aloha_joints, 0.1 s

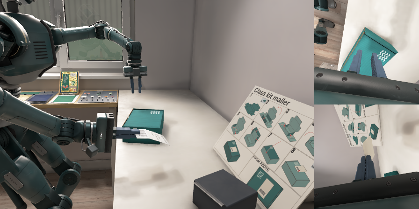R joints 53 80 -102 117 -62 -48 47, 472 -342 146, 98 13 -12, -12 -1 -99, 0. L joints 102 29 -112 92 101 -68 -25, 501 109 177, 5 -8 -100, 99 11 4, 23. Torso joints 387. Base. Camera 437 -1007 441, 14 95 -29, 99 -14 2
[1.786, 0.509, -1.959, 1.604, 1.757, -1.192, -0.428, 0.21, 0.927, 1.404, -1.779, 2.041, -1.085, -0.844, 0.812, 0.00, 0.387, 0.000, 0.000, 0.000]

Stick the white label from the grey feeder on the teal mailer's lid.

[1.763, 0.380, -1.933, 1.408, 1.803, -1.196, -0.450, 0.01, 0.969, 1.267, -1.825, 2.124, -0.880, -1.021, 0.579, 0.00, 0.386, 0.000, 0.000, 0.000]
